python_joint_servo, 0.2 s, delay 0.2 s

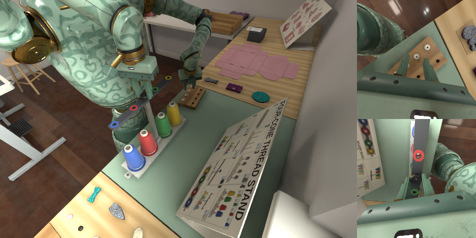R joints 150 19 -136 131 137 -53 163, 338 -111 280, 0 1 -100, -95 -32 -1, 28. L joints 60 51 -87 125 102 -117 -110, 294 234 61, -18 18 -97, 71 70 0, 36. Torso joints 330. Base. Camera 668 -369 604, -41 52 -75, 83 56 -6
right.servo_j([2.613, 0.325, -2.377, 2.287, 2.388, -0.925, 2.851])
right.gripper.move(0.028)
left.servo_j([1.043, 0.888, -1.524, 2.185, 1.783, -2.042, -1.924])
left.gripper.move(0.036)
torso.move(0.330)
base.move(0.000, 0.000, 0.000)

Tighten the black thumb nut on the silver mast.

right.servo_j([2.608, 0.333, -2.369, 2.286, 2.389, -0.938, 2.827])
right.gripper.move(0.042)
